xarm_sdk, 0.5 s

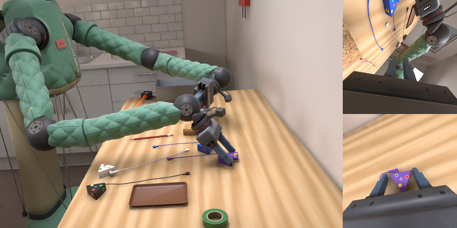R 961 -608 29, 63 -8 -77, -12 -99 0, 67. L 821 -405 132, -54 -78 -33, 3 -41 91, 19. Camera 961 -1620 524, -17 93 -32, 99 15 -8
right.set_servo_cartesian([960.6, -607.9, 29.1, -179.8, -39.7, -7.2])
right.set_gripper_position(515)
left.set_servo_cartesian([821.2, -404.8, 131.8, 110.1, 14.4, -29.5])
left.set_gripper_position(143)

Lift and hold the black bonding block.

right.set_servo_cartesian([867.1, -631.9, 68.8, -179.6, -39.0, -12.4])
right.set_gripper_position(461)
left.set_servo_cartesian([820.3, -404.1, 132.9, 110.1, 14.4, -29.5])
